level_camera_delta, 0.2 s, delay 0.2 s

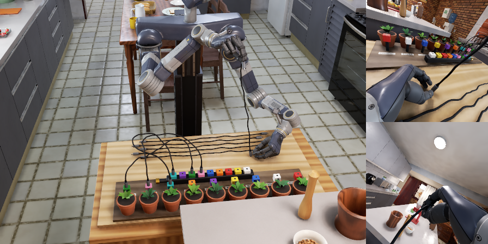R 211 587 1267, 50 57 -66, 25 -82 -52, 0, tips 16 40 124, 24 50 125, 7 57 126, -10 42 57, -22 41 52. L 318 1084 1328, -80 59 0, 0 0 100, 11, tips 15 -34 125, 24 -59 125, 6 -59 125, -10 -43 56, -22 -42 51. Base. Camera 1125, -1 56 83, 100 2 0

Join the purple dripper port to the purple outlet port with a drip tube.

R500500501500500500500t500507498i499498499m500495498r500500501l501499501 L508487499496506475514t500506500i500494500m500493500r500503505l500502504
